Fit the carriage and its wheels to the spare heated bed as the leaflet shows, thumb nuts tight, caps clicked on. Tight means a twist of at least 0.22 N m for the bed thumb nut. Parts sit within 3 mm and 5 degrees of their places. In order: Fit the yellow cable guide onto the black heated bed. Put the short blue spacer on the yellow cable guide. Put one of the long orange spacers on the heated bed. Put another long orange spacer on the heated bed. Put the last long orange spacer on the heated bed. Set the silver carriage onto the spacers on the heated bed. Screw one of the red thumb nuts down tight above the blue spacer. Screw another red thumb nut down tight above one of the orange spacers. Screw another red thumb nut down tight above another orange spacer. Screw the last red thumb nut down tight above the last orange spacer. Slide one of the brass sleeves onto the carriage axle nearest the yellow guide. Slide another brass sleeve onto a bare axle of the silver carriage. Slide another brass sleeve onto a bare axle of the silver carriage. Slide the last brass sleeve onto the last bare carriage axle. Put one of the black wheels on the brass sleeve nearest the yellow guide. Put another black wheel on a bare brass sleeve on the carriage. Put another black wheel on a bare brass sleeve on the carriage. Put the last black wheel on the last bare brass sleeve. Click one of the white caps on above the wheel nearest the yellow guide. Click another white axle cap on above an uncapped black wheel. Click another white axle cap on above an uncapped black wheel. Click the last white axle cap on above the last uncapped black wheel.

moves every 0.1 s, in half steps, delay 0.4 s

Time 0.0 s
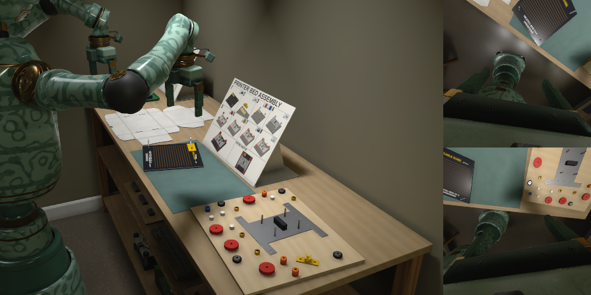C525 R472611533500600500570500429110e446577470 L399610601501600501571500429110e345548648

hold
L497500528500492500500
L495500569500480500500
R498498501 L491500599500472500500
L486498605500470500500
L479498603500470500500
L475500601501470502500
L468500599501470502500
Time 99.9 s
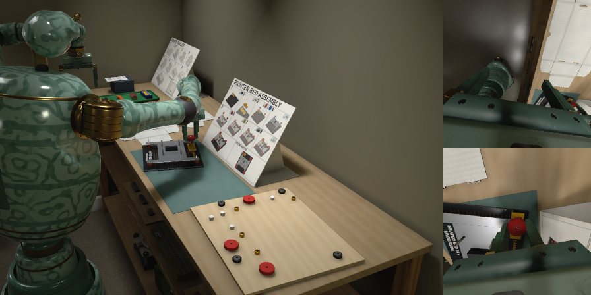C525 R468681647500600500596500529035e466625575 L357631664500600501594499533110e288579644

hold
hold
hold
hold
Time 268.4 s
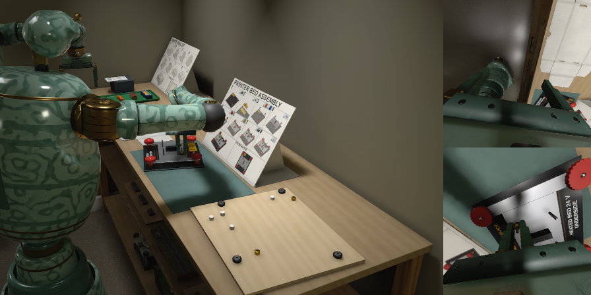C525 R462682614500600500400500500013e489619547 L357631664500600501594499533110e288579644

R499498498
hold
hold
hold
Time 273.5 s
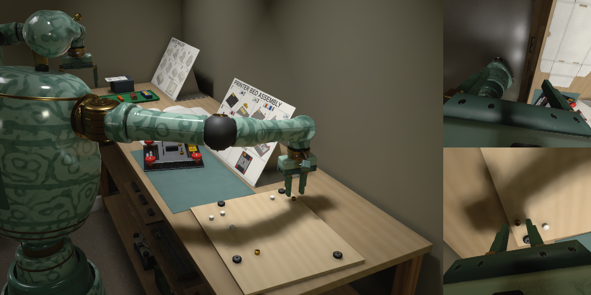C525 R556681537501600500405501469036e496612499 L357631664500600501594499533110e288579644

R499514498
R500510500
R500506500
hold
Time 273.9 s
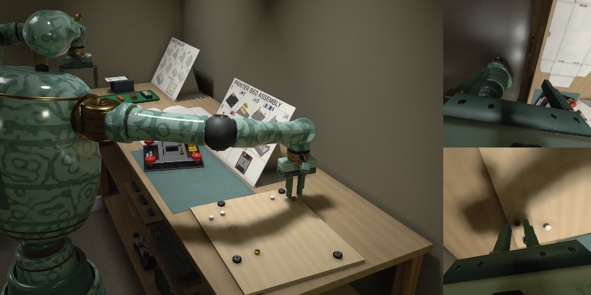C525 R556685539500600500405500469026e496614501 L357631664500600501594499533110e288579644

hold
R499498498500500500474
hold
hold
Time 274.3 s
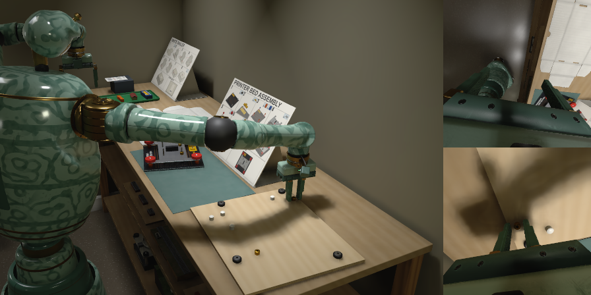C525 R556687539500600500405500469026e496614501 L357631664500600501594499533110e288579644

hold
hold
hold
R500472500
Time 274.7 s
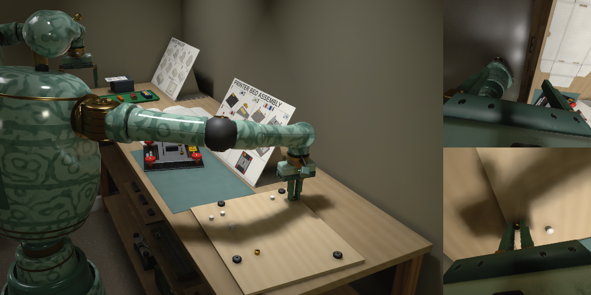C525 R556687538500600500405500469013e496614501 L357631664500600501594499533110e288579644

R500442500
R500414497499498498500
R499396498e500460490
R494388502
R485392507
R458420524
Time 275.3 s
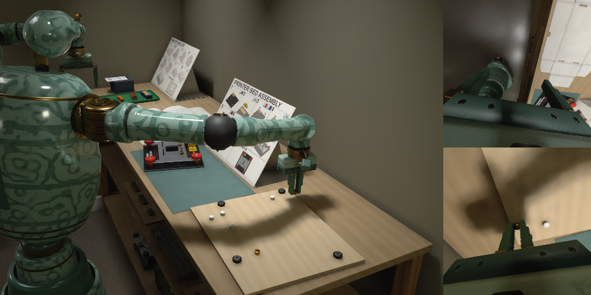C525 R556676538500600501405501468013e496611499 L357631664500600501594500534110e288579644

R431452542498498501500
R414478556
R408492561
R405500560
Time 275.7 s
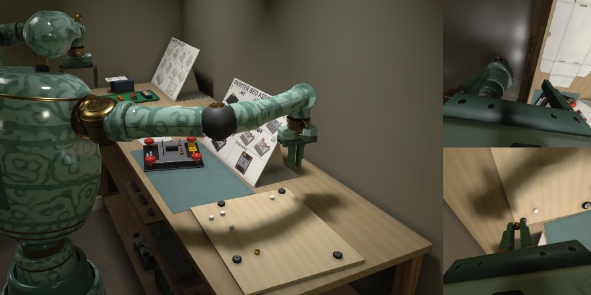C525 R552655541501600501405501468013e495604496 L357631664500600501594500533110e288580644

R402500560500498503500
R403500562
R403500562
R403500562
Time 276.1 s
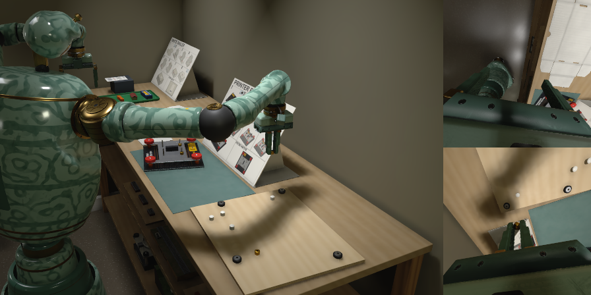C525 R533652554501600500406501467013e494604493 L357631664500600501594500534110e288580644

R403500562501498502500e507486533
R403502562
R403500562
R403502562
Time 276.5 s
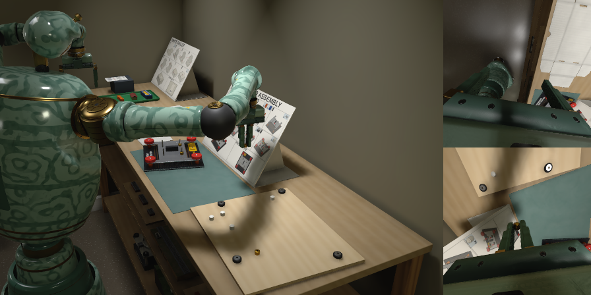C525 R513652567501600500406501466013e495603497 L357631664500600501594500533110e288580644

R403500562
R403500562500498503500
R402500563
R403502562501498502500
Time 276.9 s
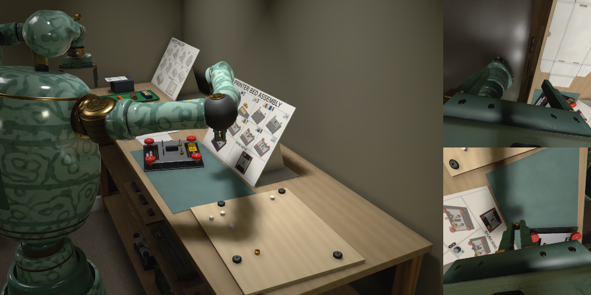C525 R493652580501600500406501466013e497600508 L357631664500600501594500533110e288579644

R403500562
R403500562
R403504562
R408518558501498502500
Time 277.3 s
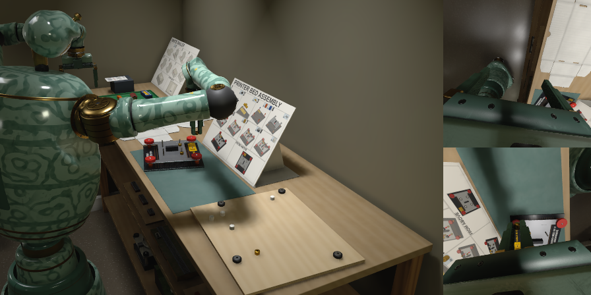C525 R472652594500600500406500465013e496599525 L357631664500600501594500533110e288579644

R418536552
R446564535
R474584516
R491578505
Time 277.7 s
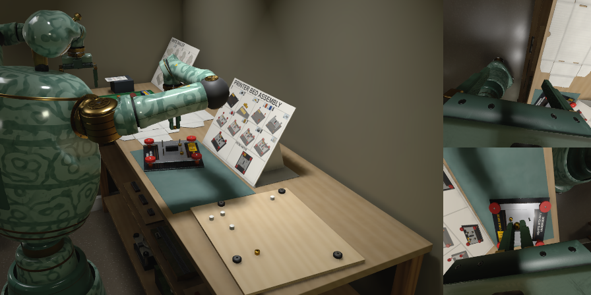C525 R452653607500600500407500464013e490599545 L357631664500600501594500533110e288579644

R497558500
R497530500
hold
R499500498
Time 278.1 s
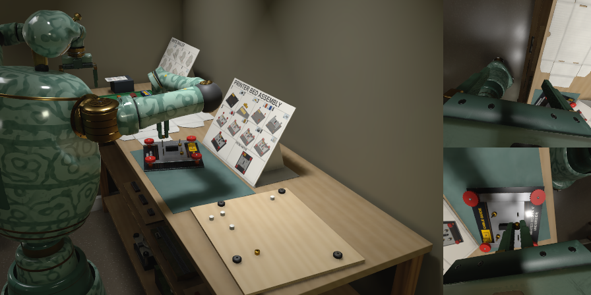C525 R445668612500600500407500464013e487608553 L357631664500600501594500533110e288579644

hold
hold
hold
hold
R499506498
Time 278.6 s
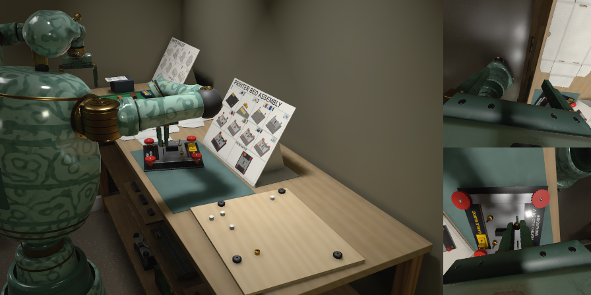C525 R445672612500600500407500464013e487610553 L357631664500600501594499534110e288579644

R499512498
R499512498
R499508498
R499508498
R499510498
hold
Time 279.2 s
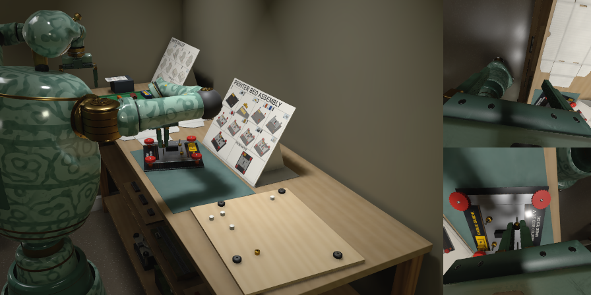C525 R445674611500600500407500464013e487611553 L357631664500600501594499533110e288579644

R500502500
hold
hold
R499510498
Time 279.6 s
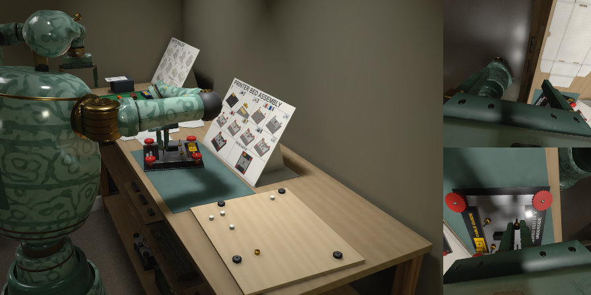C525 R445676611500600500407500464013e487613553 L357631664500600501594499533110e288579644

R499520498
R500524500
R500520500
R500514500
R500510500
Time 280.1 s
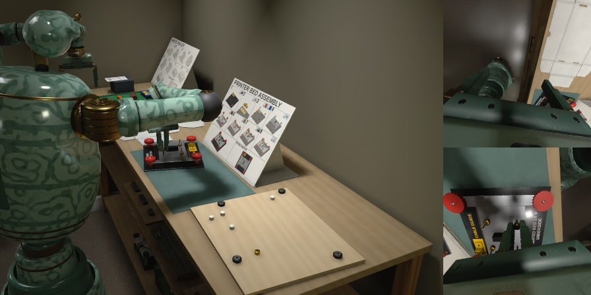C525 R445679611500600500407500464013e487614553 L357631664500600501594499533110e288579644

hold
hold
R500500500500500500513
hold
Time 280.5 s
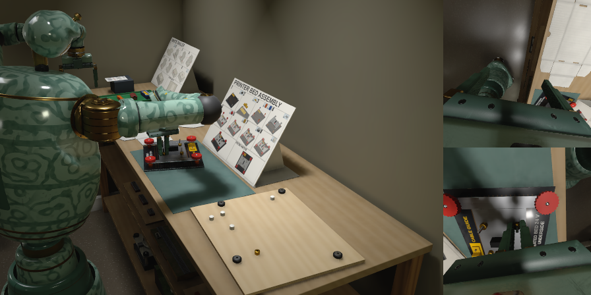C525 R445682611500600500407500464013e487616553 L357631664500600501594499533110e288579644

hold
R499500498
hold
hold
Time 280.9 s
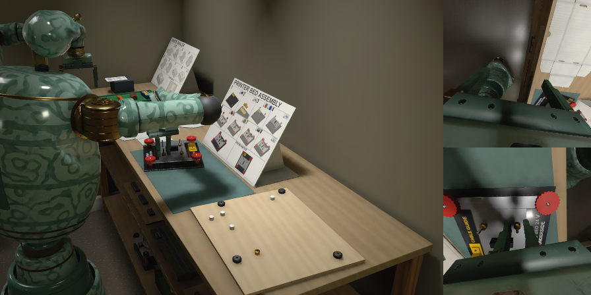C525 R445682611500600500407500464026e487616553 L357631664500600501594499534110e288579644

hold
R499474498
R503450495500500500510
R523446471
R544458443
R559476423
R565492415
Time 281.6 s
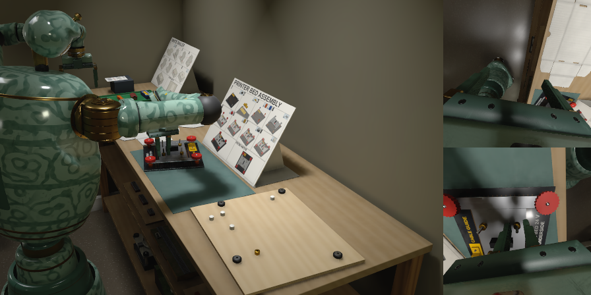C525 R445679611500600500407500464026e487613553 L357631664500600501594499533110e288579644

R565500412
R564502411
R563500409
R561500408
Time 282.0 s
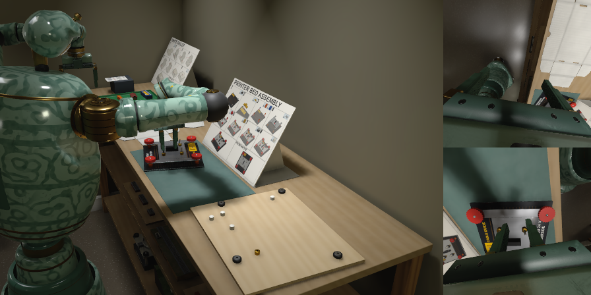C525 R455672599500600501407500464036e495609535 L357631664500600501594499533110e288580644

R560500406
R560500406499502498500
R557500406
R557502406
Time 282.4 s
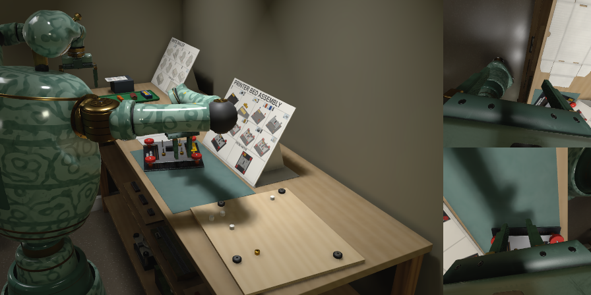C525 R468672580500600501407500464036e497609510 L357631664500600501594499533110e288580644

R556502405
R555500403
R552500403
R552500403e444512416
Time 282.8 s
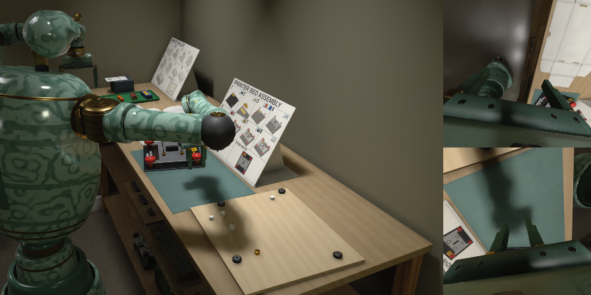C525 R481672560500600501407500464036e492610485 L357631664500600501594499533110e288580644

R552500403e441512429
R551500401e442508439
R548500398497502500500e442502442
R547500399e446500454
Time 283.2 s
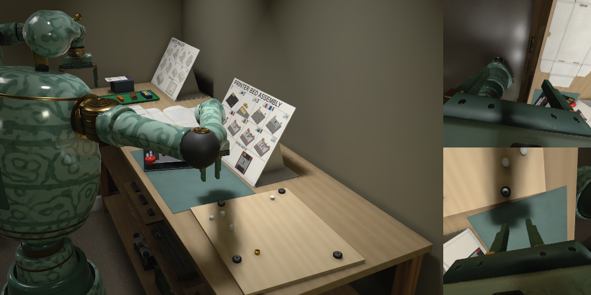C525 R493672539500600501407500464036e481612465 L357631664500600501594499534110e288579644

R545500398e448496460
R545502398
R544500399
R541500396500502500500
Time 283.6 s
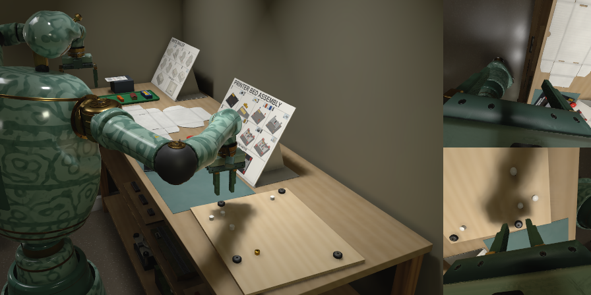C525 R503671518500600501406500465036e468613453 L357631664500600501594499533110e288579644

R540498397e468496480
R538502399e474500485
R535518407499500498500e481500490
R526534422e492506496
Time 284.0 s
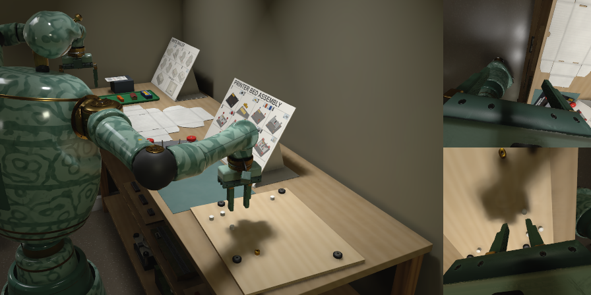C525 R512672497499600500406500465036e459611447 L357631664500600501594499533110e288580644

R516542450e496514498
R508542478
R503526495
hold
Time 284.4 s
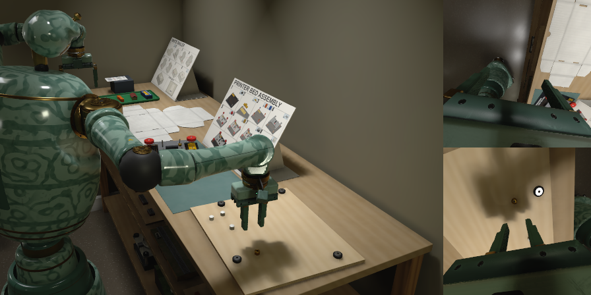C525 R520674476499600501406500466036e455612444 L357631664500600501594499534110e288580644

hold
hold
R499500498
hold
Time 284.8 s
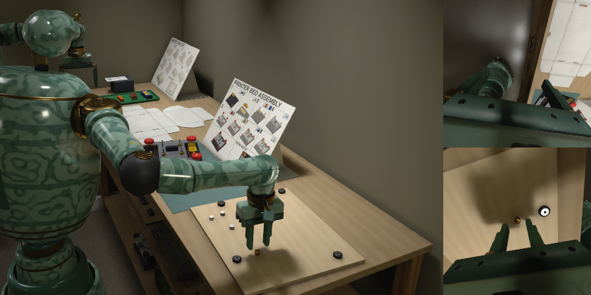C525 R522681471500600500406500466036e456614445 L357631664500600501594499533110e288579644

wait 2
R499506496500500500490
R498514494
R497518497
R499518498
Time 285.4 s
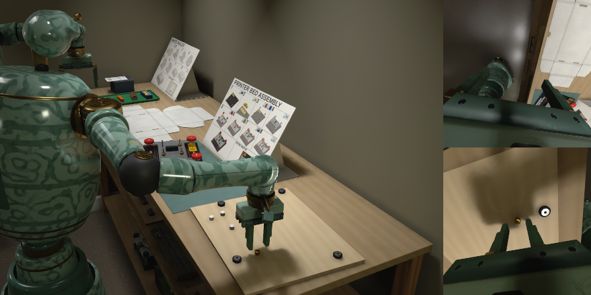C525 R522681471500600500406500466036e456614445 L357631664500600501594499533110e288579644

R500514500
R500510500
hold
hold
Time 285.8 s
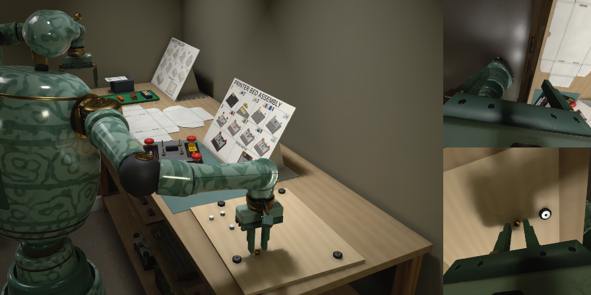C525 R521684471500600500406500466026e456615445 L357631664500600501594499533110e288579644

R500500500500500500474
hold
hold
hold
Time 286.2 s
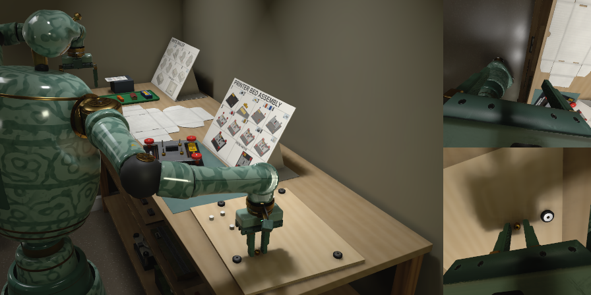C525 R521686471500600500406500466026e456615445 L357631664500600501594499533110e288579644

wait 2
R499472498
R497442503e491482495
R490422519e495478497
R485420541
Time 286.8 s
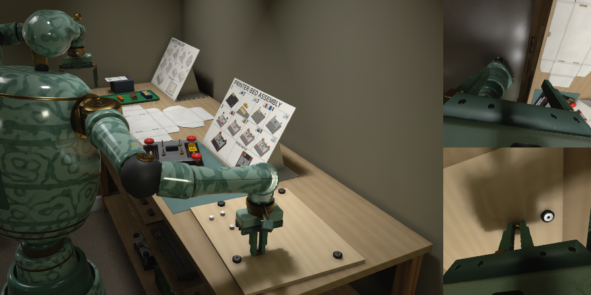C525 R521687471500600500406500466013e456615445 L357631664500600501594499533110e288579644

R474448568
R463480593
R459496604e523510512
R457498605e528516516
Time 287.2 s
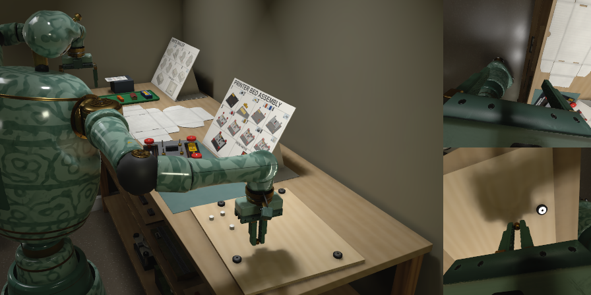C525 R520674473500600500406500466013e454610444 L357631664500600501594499534110e288579644

R457498605500498500500e540512524
R456500607e545510530
R454500605e552510538
R453500603
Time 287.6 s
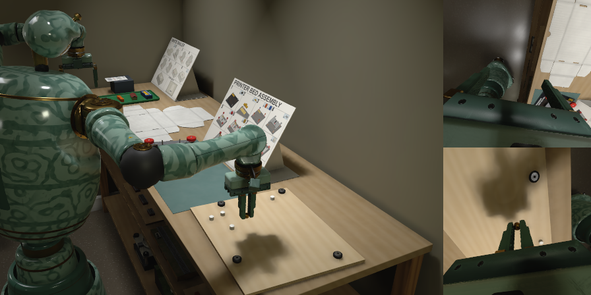C525 R513669493500600500406500466013e459611446 L357631664500600501594500534110e288580644

R455496602
R452500602
R453500603
R452500602501498502500
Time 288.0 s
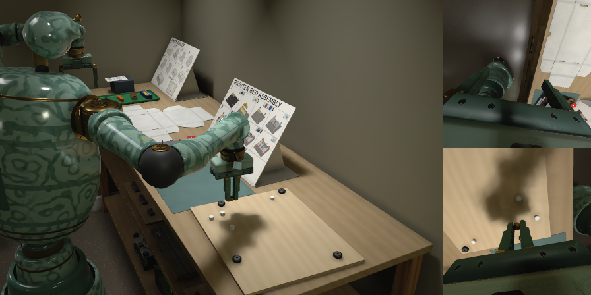C525 R503669516500600499406500465013e470613454 L357631664500600501594500533110e288579644

R451500600
R449498602
R449498602
R448500600e541490609
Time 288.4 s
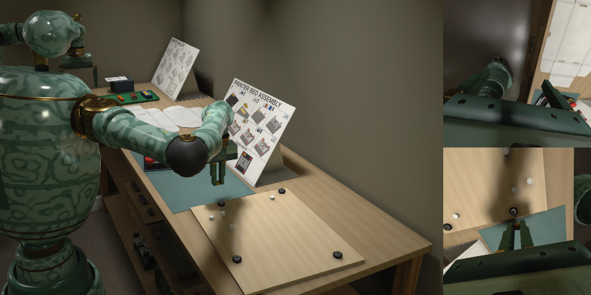C525 R493669538500600499406500465013e484611469 L357631664500600501594500533110e288579644

R448500600e531486617
R448498600503498500500
R446498599
R445498600
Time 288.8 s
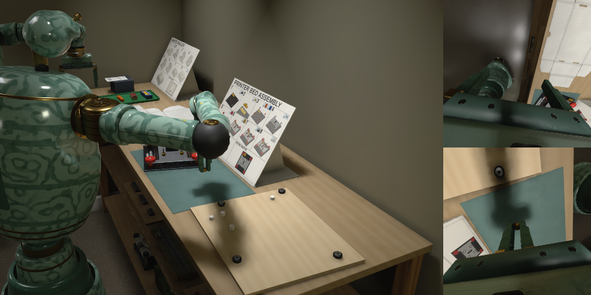C525 R482669560500600499407500464013e494610492 L357631664500600501594500533110e288579644

R445500600
R445500600
R444500598
R441498598
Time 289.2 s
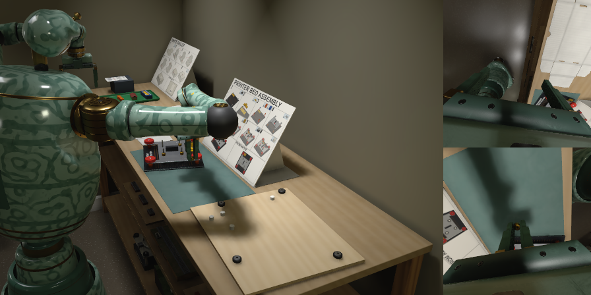C525 R471669581500600500407500464013e497608518 L357631664500600501594500533110e288579644

R441498598502498499500
R442500597
R443500594
R446502586
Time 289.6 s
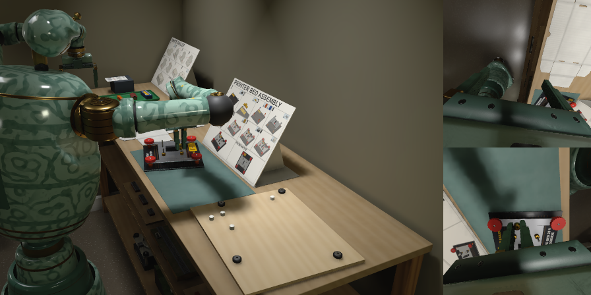C525 R459669603500600499407500464013e492609542 L357631664500600501594500533110e288579644

R460510564
R475518542
R488514520
R495506507501500502500
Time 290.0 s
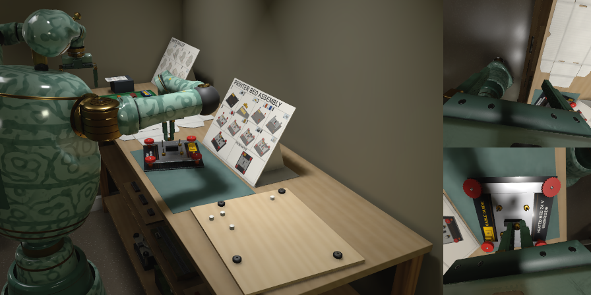C525 R447669623500600499407500463013e480609562 L357631664500600501594500533110e288579644

hold
hold
hold
hold
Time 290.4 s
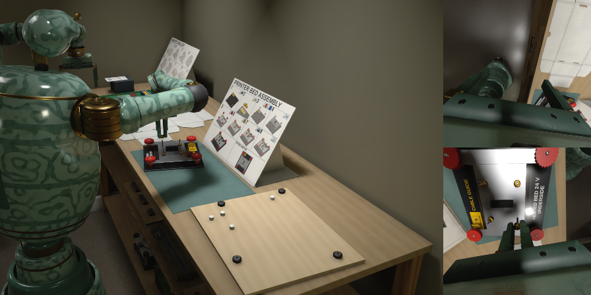C525 R442672631500600500407500463013e476611567 L357631664500600501594500533110e288579644

hold
R499504498
R499510498
R500510500
R500508500
R499510498
R499512498
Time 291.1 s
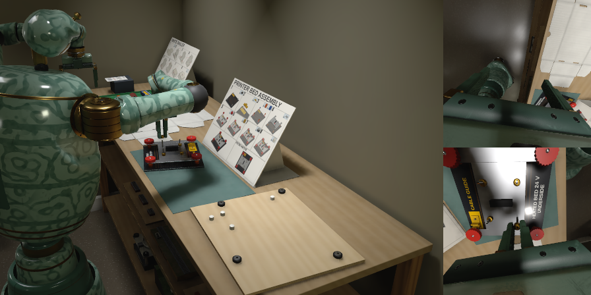C525 R442673631500600500407500463013e476612567 L357631664500600501594499534110e288579644

hold
hold
hold
R500510500
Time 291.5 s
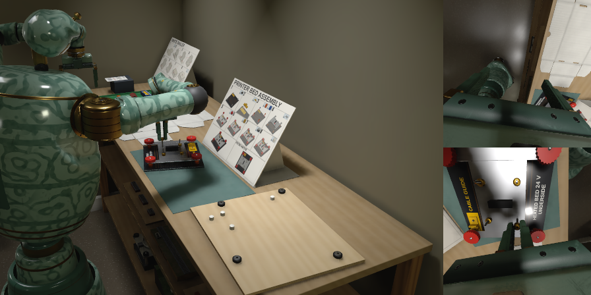C525 R442676631500600500407500463013e476613567 L357631664500600501594499534110e288579644

R502522499
R502524499
R500520500
R500514500
